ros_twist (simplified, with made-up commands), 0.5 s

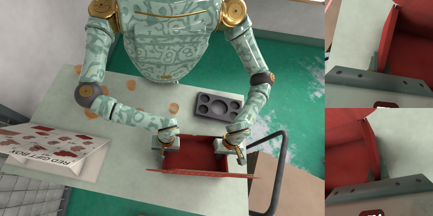R 537 -41 29, 25 -3 -97, -13 -99 0, 9. L 572 217 21, 32 -5 -95, -14 -99 0, 9. Base. Camera 660 -86 771, -43 6 -90, 8 100 4

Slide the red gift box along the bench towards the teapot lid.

right_twist: {linear: {x: 0.004, y: 0.003, z: -0.023}, angular: {x: -0.02, y: -0.17, z: -0.01}}
right_gripper: {position: 0.008}
left_twist: {linear: {x: 0.000, y: 0.000, z: 0.000}, angular: {x: 0.00, y: 0.00, z: 0.00}}
left_gripper: {position: 0.000}
cmd_vel: {linear: {x: 0.000, y: 0.000}, angular: {z: 0.000}}
